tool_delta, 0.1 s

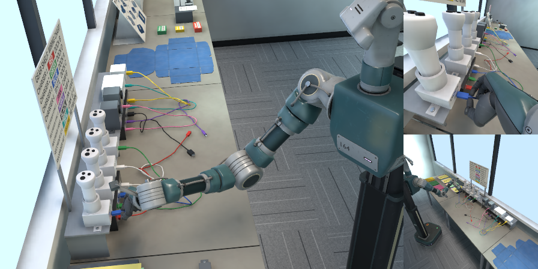R -298 1043 1093, -51 86 -2, -4 0 100, 0, tips 17 36 107, 18 57 109, 6 43 74, -10 40 66, -21 39 59. Base. Camera 1168, -3 57 82, 100 5 0

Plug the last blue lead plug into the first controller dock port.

R503499504500500499500t502515491i503485491m500500497r500500497l500500497
